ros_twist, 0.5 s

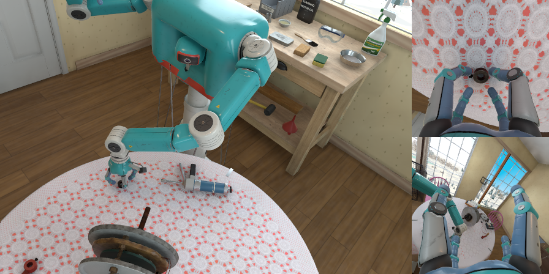R 380 -145 630, 31 95 -7, 91 -32 -27, 126, tips 0 -73 123, 72 0 123, 0 72 123, -72 0 123. L 499 120 33, 0 -1 -100, 36 93 -1, 44, tips 0 29 123, 29 0 123, 0 -29 123, -29 0 123. Camera 856 741 986, -56 -43 -70, -70 70 13

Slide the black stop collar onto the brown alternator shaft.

right_twist: {linear: {x: 0.000, y: 0.000, z: 0.000}, angular: {x: 0.00, y: 0.00, z: 0.00}}
right_gripper: {position: 0.126}
right_thumb: {thumb_x: 0.000, thumb_y: 0.000, thumb_z: 0.000}
right_index: {index_x: 0.000, index_y: 0.000, index_z: 0.000}
right_middle: {middle_x: 0.000, middle_y: 0.000, middle_z: 0.000}
right_ring: {ring_x: 0.000, ring_y: 0.000, ring_z: 0.000}
left_twist: {linear: {x: 0.002, y: 0.000, z: -0.032}, angular: {x: 0.02, y: 0.03, z: -0.01}}
left_gripper: {position: 0.045}
left_thumb: {thumb_x: 0.000, thumb_y: 0.000, thumb_z: 0.000}
left_index: {index_x: 0.000, index_y: 0.000, index_z: 0.000}
left_middle: {middle_x: 0.000, middle_y: 0.000, middle_z: 0.000}
left_ring: {ring_x: 0.000, ring_y: 0.000, ring_z: 0.000}
